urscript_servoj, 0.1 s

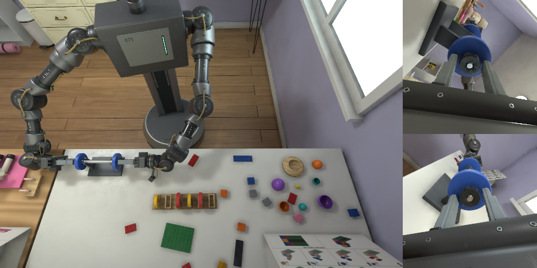R joints 37 64 -77 58 44 86 -152, 482 -451 825, 22 97 0, 43 -10 90, 44. L joints 58 -7 -75 40 -34 48 -35, 534 -225 825, -22 -98 0, 36 -8 93, 44. Torso joints 645. Base. Camera 899 93 1692, -44 7 -90, 21 98 -2
servoj([0.6450, 1.1106, -1.3510, 1.0093, 0.7652, 1.4926, -2.6556]) # right
rq_move(153) # right
servoj([1.0161, -0.1285, -1.3098, 0.7047, -0.5883, 0.8405, -0.6068]) # left
rq_move(153) # left
set_torso([0.645])
set_base([0.000, 0.000, 0.0000])

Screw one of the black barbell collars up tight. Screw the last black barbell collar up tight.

servoj([0.6497, 1.1169, -1.3546, 1.0181, 0.7327, 1.4886, -2.6137]) # right
rq_move(186) # right
servoj([1.0166, -0.1268, -1.3292, 0.7075, -0.5558, 0.8527, -0.6565]) # left
rq_move(186) # left
set_base([0.000, 0.000, -0.0002])
